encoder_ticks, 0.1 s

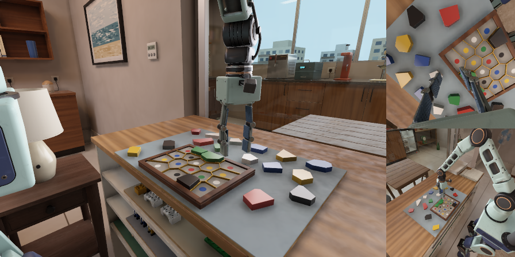R joints 16 45 18 104 -22 34 -53, 518 -21 71, 0 0 -100, -93 36 0, 56. Torso joints 416. Base. Camera 105 -328 271, 62 73 -29, 76 -66 -2
2235,2561,2251,3233,1792,2437,1440,56,416,0,0,2048

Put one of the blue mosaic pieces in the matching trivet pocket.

2250,2593,2211,3155,1847,2463,1528,56,416,0,0,2048
